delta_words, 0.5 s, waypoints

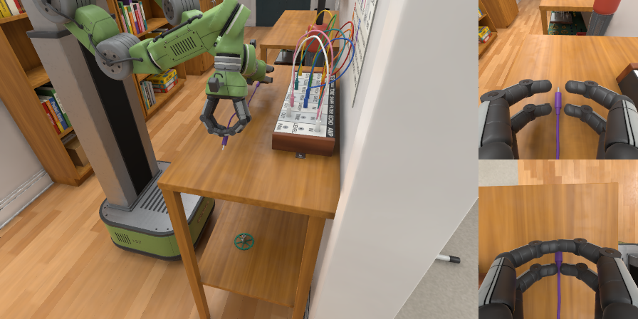R -51 362 561, -10 94 -33, -96 -1 27, 0, tips 18 -4 131, 18 5 131, -18 9 131, -18 -9 131. L 52 384 985, 23 52 82, 96 0 -27, 16, tips 18 16 130, 18 -16 131, -18 -16 131, -18 16 131. Base. Camera 1183, -3 61 79, 100 4 0

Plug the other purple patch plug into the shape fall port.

R near 1t500519483i500471473m500473478r500527477 L down 22 tipaway 0 open 1t500501501i500500500m500500499r500500500 B500500500
